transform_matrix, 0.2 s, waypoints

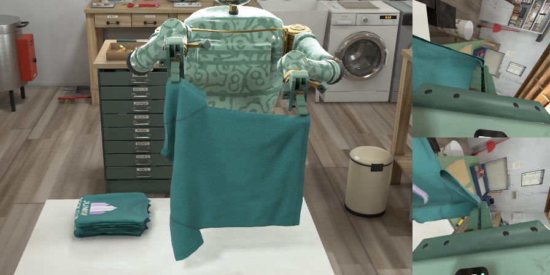R 762 -208 1345, 92 0 -39, 39 -1 92, 3. L 766 132 1252, 92 -1 -39, 39 -1 92, 3. Base. Camera 2244 -182 1803, -92 3 -38, 4 100 1
right matrix: 0.007 0.390 0.921 0.762 1.000 -0.010 -0.004 -0.208 0.007 0.921 -0.390 1.345; gripper: 0.003
left matrix: 0.010 0.387 0.922 0.766 1.000 -0.008 -0.007 0.132 0.005 0.922 -0.387 1.252; gripper: 0.003
base: 0.000 0.000 0.000

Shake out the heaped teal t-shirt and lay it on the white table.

right matrix: 0.008 0.399 0.917 0.757 1.000 -0.008 -0.005 -0.209 0.005 0.917 -0.399 1.327; gripper: 0.004
left matrix: 0.010 0.395 0.918 0.760 1.000 -0.006 -0.008 0.132 0.003 0.918 -0.396 1.233; gripper: 0.005
